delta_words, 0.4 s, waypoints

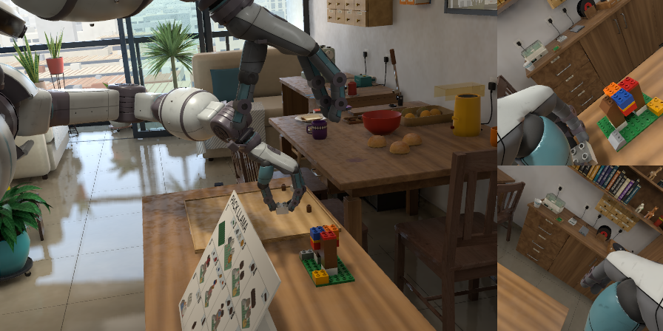R 41 184 828, 0 100 0, 98 0 21, 119, tips 21 -14 152, 30 130 154, 6 130 155. L 47 542 1367, -1 100 -1, -100 -1 -2, 26, tips 22 -34 153, 33 -80 154, 9 -80 154. Base. Camera 684, -2 30 95, 100 7 0

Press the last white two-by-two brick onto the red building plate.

R right 0 tipaway 0t500500500 L right 72 up 15 near 101 ccw 5 close 14t502475492i498513496m499513495 B500500500
